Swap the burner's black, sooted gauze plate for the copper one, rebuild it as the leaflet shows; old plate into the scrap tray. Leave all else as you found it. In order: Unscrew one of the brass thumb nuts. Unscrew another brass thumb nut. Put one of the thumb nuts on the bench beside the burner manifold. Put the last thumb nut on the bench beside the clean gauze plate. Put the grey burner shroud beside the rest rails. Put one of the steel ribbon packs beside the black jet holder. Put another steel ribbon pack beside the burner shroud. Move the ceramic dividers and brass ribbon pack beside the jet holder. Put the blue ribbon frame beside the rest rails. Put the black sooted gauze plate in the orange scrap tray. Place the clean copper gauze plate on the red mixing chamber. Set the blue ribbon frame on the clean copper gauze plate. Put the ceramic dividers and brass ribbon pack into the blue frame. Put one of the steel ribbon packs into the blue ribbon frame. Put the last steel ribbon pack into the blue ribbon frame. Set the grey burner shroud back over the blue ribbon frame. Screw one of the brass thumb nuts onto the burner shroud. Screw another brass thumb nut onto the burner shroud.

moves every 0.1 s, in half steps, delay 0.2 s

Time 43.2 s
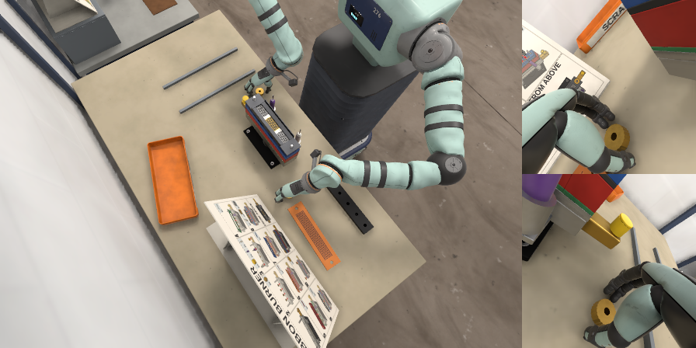C572 R501733401500600501402500481044t512511604i518569605m503568605e492642453 L526733307501600501594499534045t513489605i518432605m503433605e620677312

R500468502t500497500i500502500m500503500 L502468502
R500442502500494500500t500491500i500508500m500508500 L502454504
R502418498500486500500t500489500i500511500m500510500 L500448504
R504402490500484500500i500508500 L500464504
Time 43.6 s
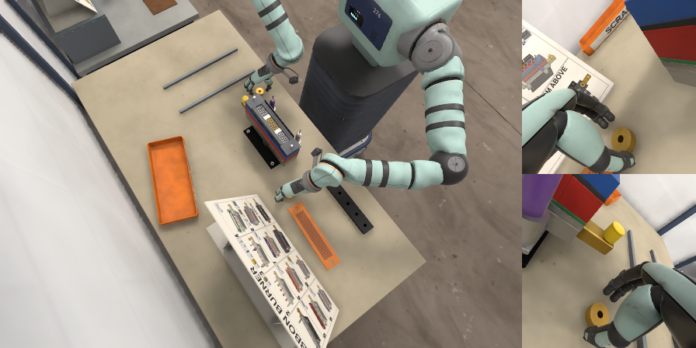C572 R501726401500600501402500480050t512508604i518571605m503571605e492636455 L525727306501600501594499534044t513489605i517432605m503432605e621674311

R506398480500484500500m500504500
R508400466500484500500e516454520
R511406450500484500500
R513418436500484500500
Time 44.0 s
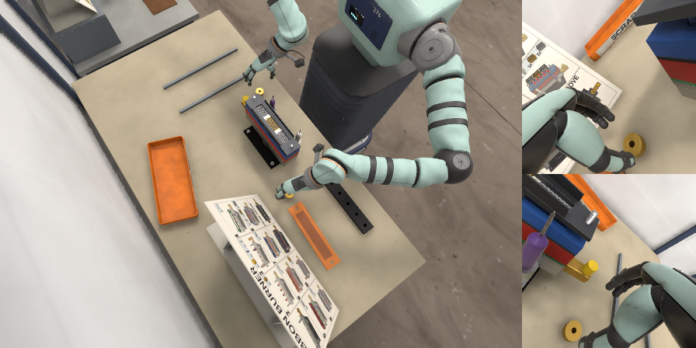C572 R503705396500600500405500468065t512500604i518578605m503578605e495623461 L525723307501600501594499534044t513489605i517432605m503432605e621672311

R515432422500484500500
R519452412498484500500 L502496502
R521470404498486500500
R521488400498484500500
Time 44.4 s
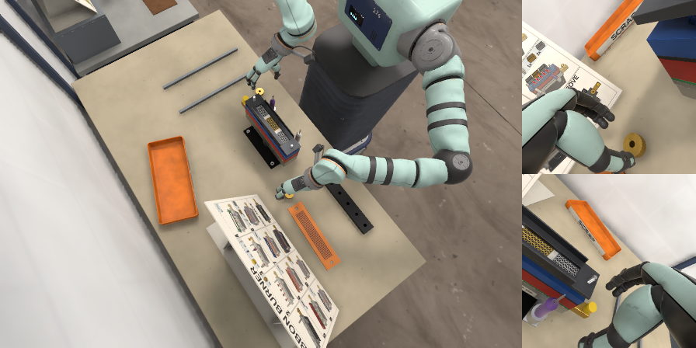C572 R506690379500600501410500456066t512500604i518578605m503578605e501619455 L525723307501600501594499534044t513489605i517432605m503432605e621672311

R519504402498484500500
R517516418498484500500
R513520438496484502500
R506514468
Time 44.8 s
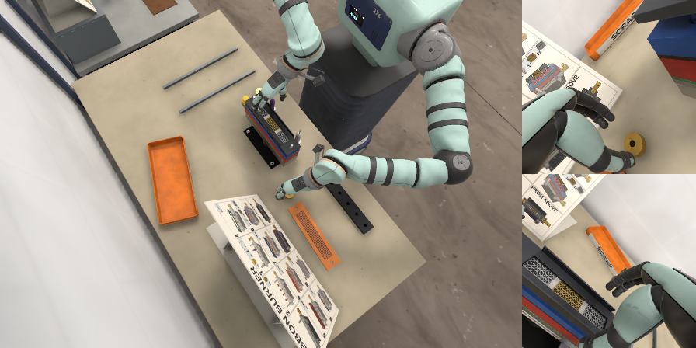C572 R510690358500600502416501446066t512500604i518578605m503578605e508624440 L525723306501600501594499534044t513489605i517432605m503432605e621672311

hold
R500500504498500500500
hold
R500500504
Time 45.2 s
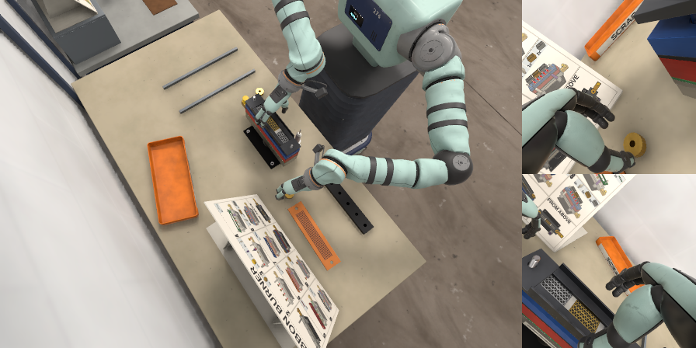C572 R511692354500600500418500443066t512500604i518578605m503578605e509627437 L525723307501600501594499534044t513489605i517432605m503432605e621672311

R500514504
R500528504
R500528504
R500520502
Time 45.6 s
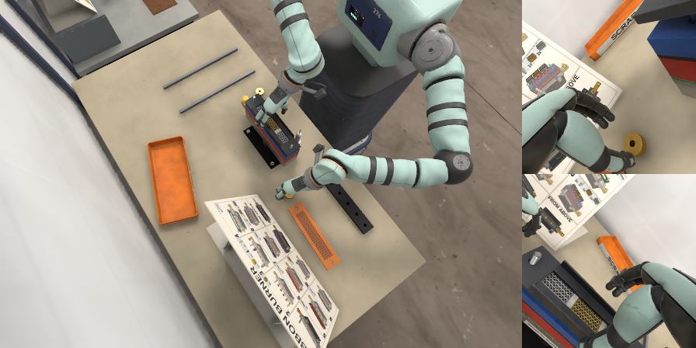C572 R511696354500600500418500443066t512500604i518578605m503578605e509629436 L526723306501600501594499534044t513489605i517432605m503432605e621672311

R502510502
hold
hold
R500496504t500504500i500497500m500497500
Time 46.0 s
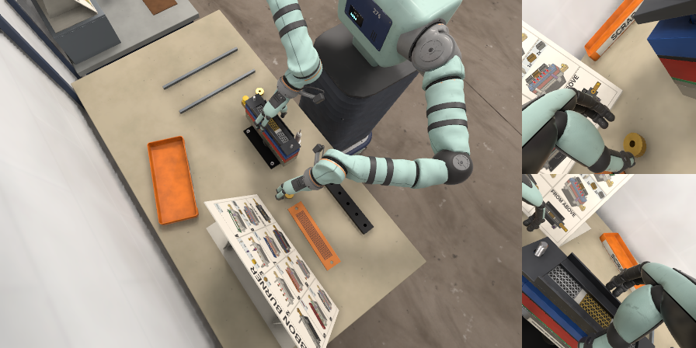C572 R511699354500600500418500443066t512500604i518578605m503578605e508630435 L525723306501600501594499534044t513489605i517432605m503432605e621672311

Rt500510500i500492500m500492500
Rt500513500i500488500m500488500
Rt500502500i500499500m500498500
Rt500506500i500498500m500500499
Rt501513499i500494499m500498499
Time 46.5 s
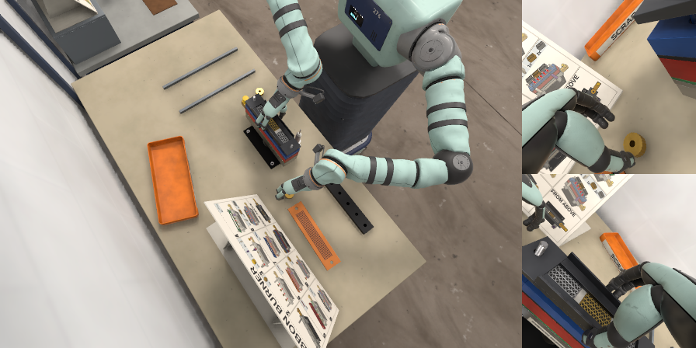C572 R511699354500600500418500443051t512507604i518571606m503571605e508630435 L525723306501600501594499534044t513489605i517432605m503432605e621672311

Rt501520497i500488499m500495499
Rt501518498m500495500
Rt501520497i499487499m500492500
R500492502
R500488502m500493499
R500480504
R500472504 L502490504
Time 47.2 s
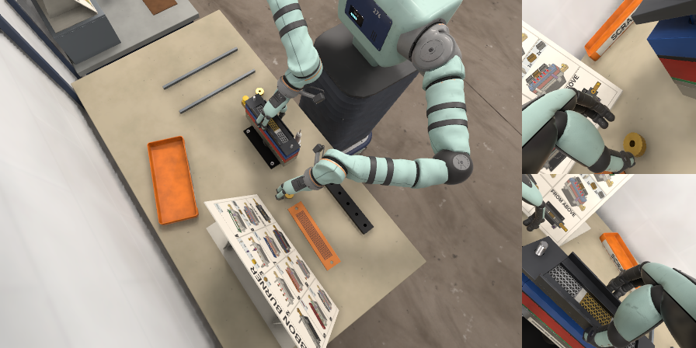C572 R511699354500600500418500443047t512510604i517569605m503570606e508630436 L525723306501600501594499534044t513489605i517432605m503432605e621672311

R502468504 L502460506498496500500
R502466504 L500428510498492500500
R502462504 L498408520500490500500
R498462508 L496402528500488500500
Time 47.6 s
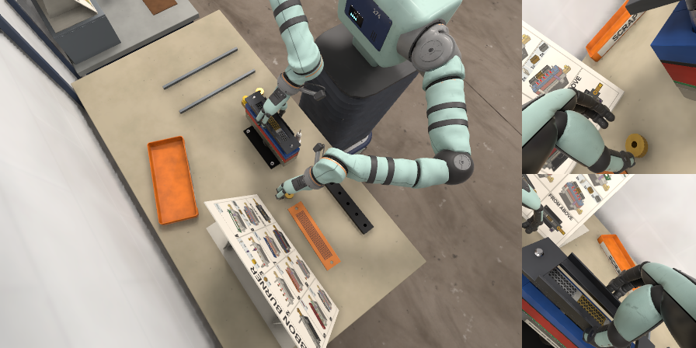C572 R511694354500600500418500443047t512510604i517569605m503569605e509627437 L525718307501600500593499536044t513489605i517432605m503432605e621668310

R482464534 L494408544500488500500
R463466564 L491418560500488500500
R451474585 L487434578498490500500
R445484597e449492589 L483454592498490500500
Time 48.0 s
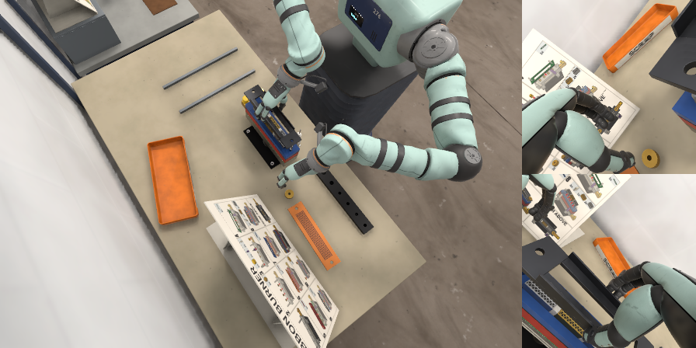C572 R508687358500600500418500443047t513510604i517569605m503569605e506622444 L524698314500600501590499544044t513489605i517432605m503432605e617660310

R441494601e451500593 L483480598500488500500
R441500599 L485502594500488500500
R445506597 L489520576500490500500
R445514597 L493528552500490500500
